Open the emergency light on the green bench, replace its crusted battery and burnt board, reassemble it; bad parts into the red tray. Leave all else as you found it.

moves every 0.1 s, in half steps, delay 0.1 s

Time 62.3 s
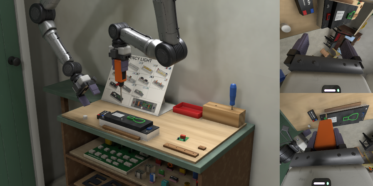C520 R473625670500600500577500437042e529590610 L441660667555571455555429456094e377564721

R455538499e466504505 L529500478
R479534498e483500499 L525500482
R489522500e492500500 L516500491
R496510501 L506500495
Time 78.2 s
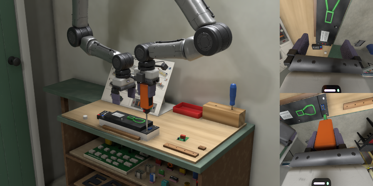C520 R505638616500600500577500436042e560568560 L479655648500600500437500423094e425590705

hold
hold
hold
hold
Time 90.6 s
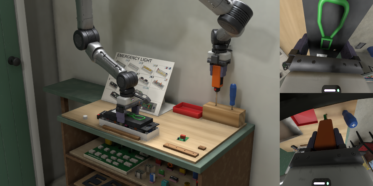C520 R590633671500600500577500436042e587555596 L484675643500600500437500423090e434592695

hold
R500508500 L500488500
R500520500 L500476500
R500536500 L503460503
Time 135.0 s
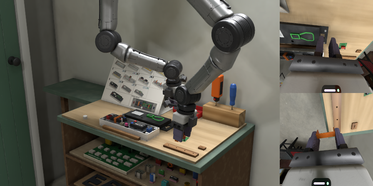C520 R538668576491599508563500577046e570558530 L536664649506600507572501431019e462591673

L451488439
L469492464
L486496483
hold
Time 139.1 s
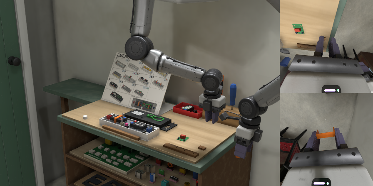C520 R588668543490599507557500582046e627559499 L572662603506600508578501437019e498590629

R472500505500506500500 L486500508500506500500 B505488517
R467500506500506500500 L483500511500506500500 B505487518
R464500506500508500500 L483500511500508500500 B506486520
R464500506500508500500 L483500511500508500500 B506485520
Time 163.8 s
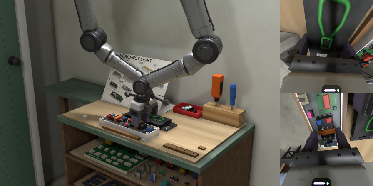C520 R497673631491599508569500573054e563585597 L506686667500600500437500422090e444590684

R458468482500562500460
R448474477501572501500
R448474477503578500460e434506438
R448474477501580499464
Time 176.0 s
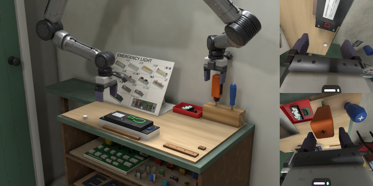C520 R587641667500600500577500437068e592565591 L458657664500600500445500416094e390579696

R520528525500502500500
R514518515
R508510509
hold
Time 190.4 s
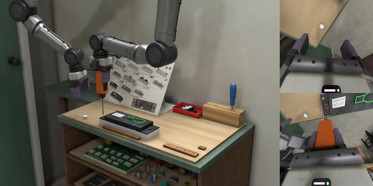C520 R454635657500600499578499437042e520591609 L427654673513599496471500404094e361556695

R499514501
R500514500
R500514500
R501516499
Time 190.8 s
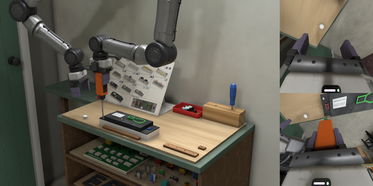C520 R454637658500600499578499437042e519591610 L427654673513599496471500404094e361556695

R501518499
hold
hold
hold
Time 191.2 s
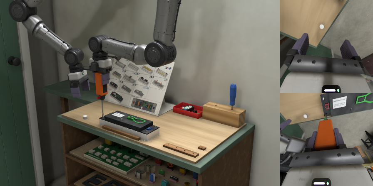C520 R454637658501600498578498437042e519591610 L427655673513599496471500404094e361556695

hold
hold
hold
hold
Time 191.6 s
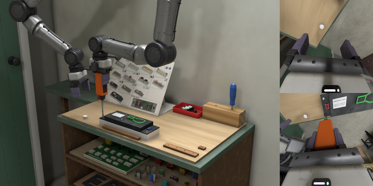C520 R454637658501600499578498437042e519591610 L427655673513599496471500404094e361556695

hold
hold
hold
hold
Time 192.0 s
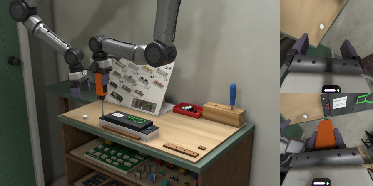C520 R454637658501600499578499437042e519591610 L427654673513599496471500404094e361556695

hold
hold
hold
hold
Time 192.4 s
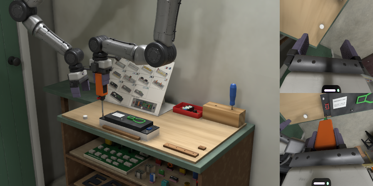C520 R454637658501600499578499437042e519591610 L427654673513599496471500404094e361556695

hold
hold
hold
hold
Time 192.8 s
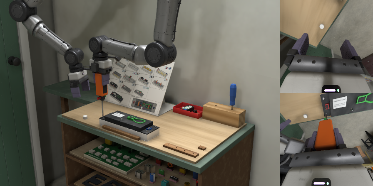C520 R454638658501600499578499437042e519591610 L427654673513599496471500404094e361556695

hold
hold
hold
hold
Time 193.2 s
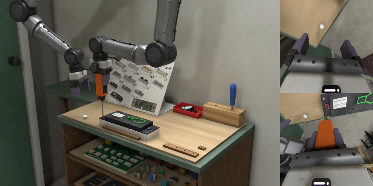C520 R454638658500600499578499438042e519591610 L427654673513599496471500404094e361556695

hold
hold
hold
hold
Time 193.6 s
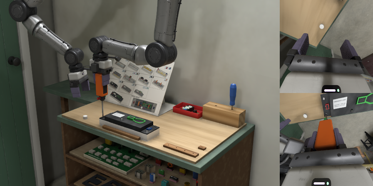C520 R454638658500600499579499438042e519591610 L427654673513599496471500404094e361556695

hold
R501508499500502500500
R501504499500498500500
R501496499501496501500
R503486497500494500500
R504464496 L503500497
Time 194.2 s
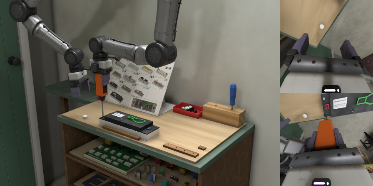C520 R454638658500600499579499439042e520591610 L427654673513599496471500404094e361557695

R512444492e513500499 L510500496501502501500
R531444474 L527500488501508501500
R552452456 L549500479503512503500
R574472436500502500500 L567500470503518506500
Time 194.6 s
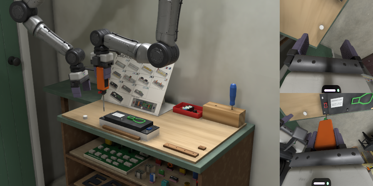C520 R457628655500600499581499441042e523592608 L430654672512599496469500405094e363558694

R590490424500504500500e591494428 L579498464503520506500
R600500417e603484423 L586498463504522507500
R600500417501504499500e604474421 L586498463504522507500
R597498417e602462418 L586500463504522507500
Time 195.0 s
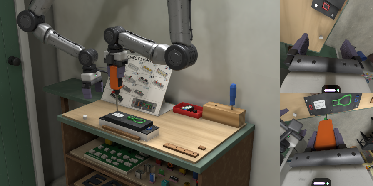C520 R477625639500600500579500439042e546589590 L447654664507600497454501411094e377573688

R597500420499504499500e602452418 L585498464504520507500
R593504424e597442425 L582498464504520507500
R584512429500504500500e588440433 L573498467503518506500
R564526445500502500500 L555500476501514504500
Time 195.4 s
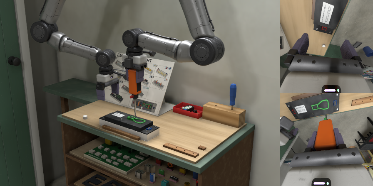C520 R495625624501600500578499437042e562581578 L463653658502600499443500418094e389581684

R541540465 L536500486501510501500
R519538485 L513500496501504501500
R509528492
R503514497
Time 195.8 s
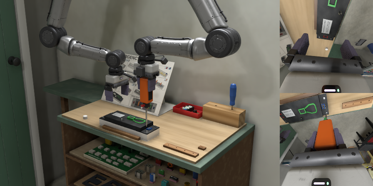C520 R505632616500600500577499437042e572573571 L471653655500600500437500423094e397585682

hold
hold
R500498500
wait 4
R500502500
R499506501
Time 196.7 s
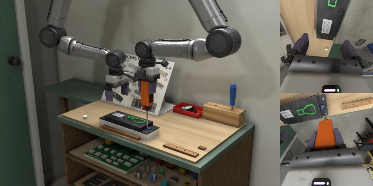C520 R506634615501600500577499437042e572573570 L471653655500600500437500422094e397585682

R497510500
R497512500
R499514499 L501500499
R500514500
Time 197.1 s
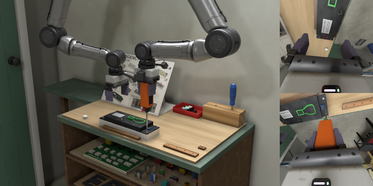C520 R505636615500600500577499437042e571573571 L471653655500600500437500422094e397585682

R500514500
R500518500
hold
R501518499
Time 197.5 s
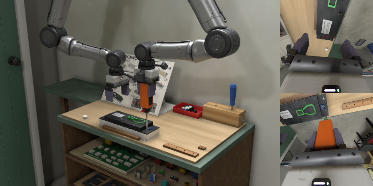C520 R505637615501600499577499437042e571574571 L472653654500600500437500422094e398585681

hold
hold
hold
hold
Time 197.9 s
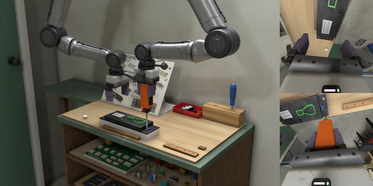C520 R505637615501600499577499437042e571574571 L472653654500600500437500422094e398585681

hold
hold
hold
hold
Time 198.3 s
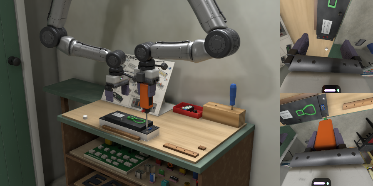C520 R505637615501600500577499437042e571574571 L472653654500600500437500422094e398585681

hold
hold
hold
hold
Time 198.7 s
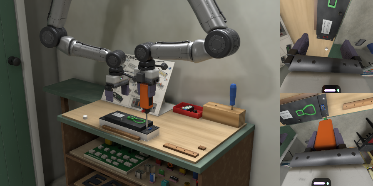C520 R505637615501600500577499437042e571574571 L472653654500600500437500422094e398585681

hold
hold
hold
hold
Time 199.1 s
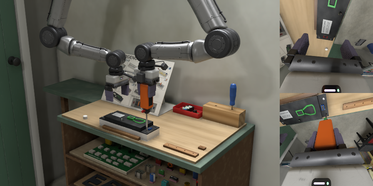C520 R505637615500600500577499437042e571574571 L472653654500600500437500422094e398585681

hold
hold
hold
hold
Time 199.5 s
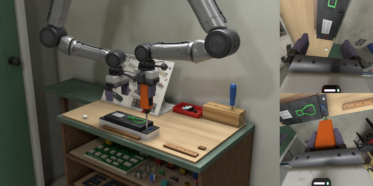C520 R505638615500600500578499437042e571574571 L472653654500600500437500422094e398585681

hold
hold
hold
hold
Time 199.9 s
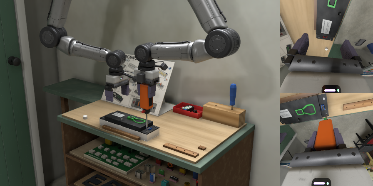C520 R505638615500600500578500438042e571574571 L472653654500600500437500422094e398585681

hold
R501510501500502500500
R500506500500500500500
R500500500500496500500
R501494501500494500500
R508484509e512496510
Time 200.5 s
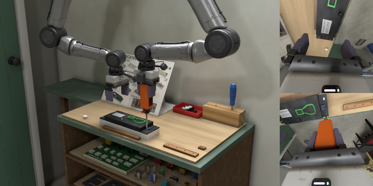C520 R505637615500600500580500440042e571574571 L471653655500600500437500422094e398585681

R519474520500500500500
R537478542500504500500
R548488554500506500500 L500500500
R544496550500506500500
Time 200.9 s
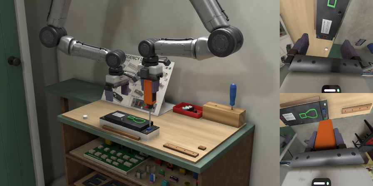C520 R510634621500600500579500439042e574573573 L471653654500600500437500422094e398585681

R529502533
R514502515500502500500
hold
hold
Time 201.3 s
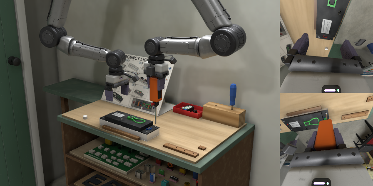C520 R516634627500600500577500437042e577572577 L471653655500600500437500422094e397585681

hold
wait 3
R499502501
R497506500
R497510500
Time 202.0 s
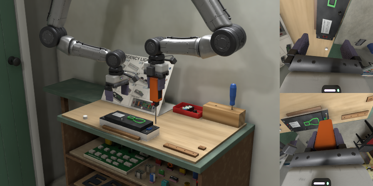C520 R515634627500600500577500437042e577572577 L471653655500600500437500422094e397585681

R499512499e501502507
R500514500
R501514501
R500514500
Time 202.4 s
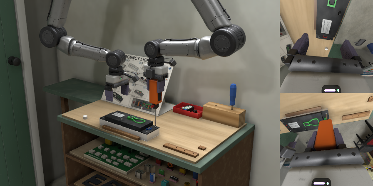C520 R515636627500600500577500437042e577573578 L472653655500600500437500422094e397585681

R500518500
hold
R499518499
hold
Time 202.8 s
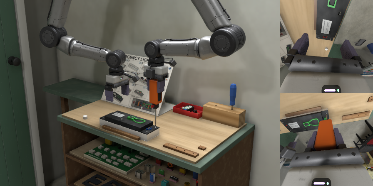C520 R515637628500600499577499437042e577573578 L472653654500600500437500422094e398585681

hold
hold
hold
hold
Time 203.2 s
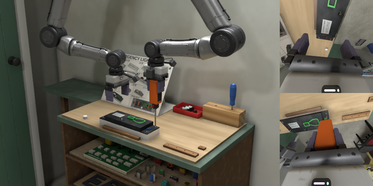C520 R515637628500600499577499437042e577573578 L472653654500600500437500422094e398585681

hold
hold
hold
hold
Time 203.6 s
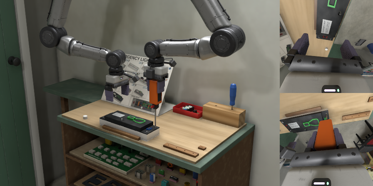C520 R515637628500600499577499437042e577573578 L472653654500600500437500422094e397585681

hold
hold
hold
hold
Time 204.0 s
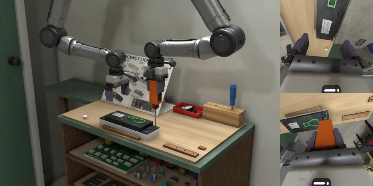C520 R515637628500600499577499437042e577573578 L472653654500600500437500422094e397585681

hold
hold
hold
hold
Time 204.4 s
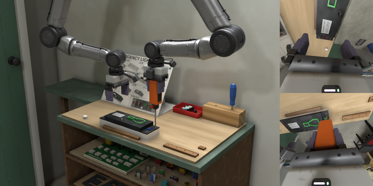C520 R515637628500600499577499437042e577573578 L472653655500600500437500422094e397585681

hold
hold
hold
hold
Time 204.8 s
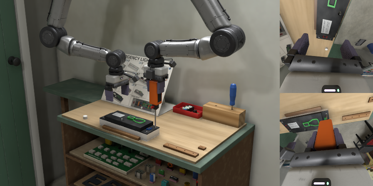C520 R515638627500600500578500437042e577573578 L472653654500600500437500422094e397585681

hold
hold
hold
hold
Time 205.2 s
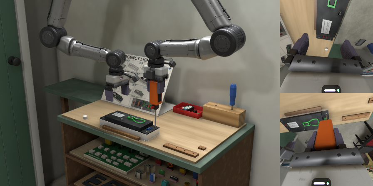C520 R515638627500600500578500438042e577573578 L472653654500600500437500422094e397585681

R500508500500502500500 L490506507500500500460
R500506500500500500500 L477512513500500500460
R500498500500496500500 L455520525500500500460
R503488503500494500500 L439528535500500500460
